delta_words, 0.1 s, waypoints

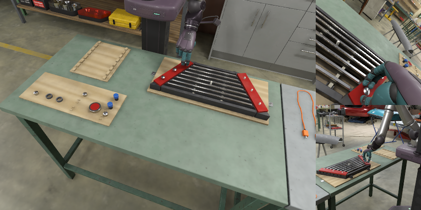R 159 596 763, 0 100 0, -32 0 -95, 20, tips 14 29 125, 24 63 125, 6 65 125, -10 43 56, -22 41 51. Base. Camera 1525, 3 77 63, 100 -4 0

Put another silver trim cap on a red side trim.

R right 0 tipaway 0 open 11t500495500i500507500m500504500r500496505l500499504 B500500500
